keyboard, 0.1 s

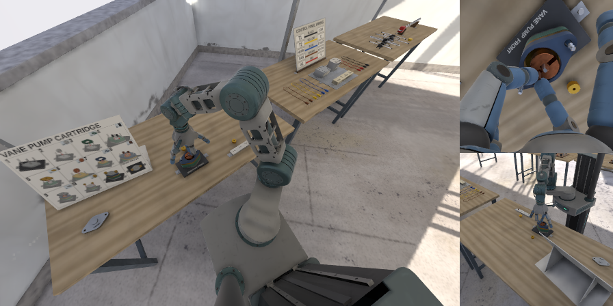R -192 617 431, 1 100 -1, -61 2 79, 0, tips 0 -10 157, 98 0 156, 0 9 157, -100 0 155. Base. Camera 718, 0 83 56, 100 0 0

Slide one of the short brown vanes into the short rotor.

> a1 f2 x1
